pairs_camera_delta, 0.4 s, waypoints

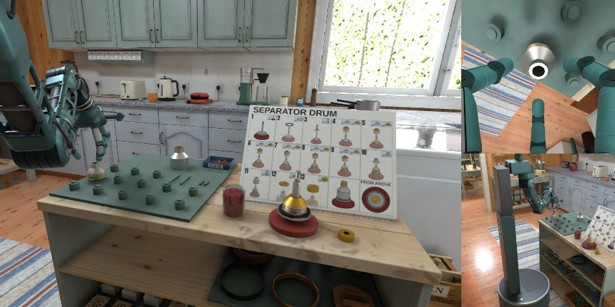R -445 2 822, -2 96 28, -23 27 -94, 70, tips 0 -43 153, 37 22 152, -37 22 153. Base. Camera 340, 3 -96 -28

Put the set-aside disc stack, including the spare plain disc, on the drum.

position x=-1 y=+70 z=+21 grip=+1 thumb thumb_x=+0 thumb_y=+0 thumb_z=+0 index index_x=+0 index_y=+0 index_z=+0 middle middle_x=+0 middle_y=+0 middle_z=+0
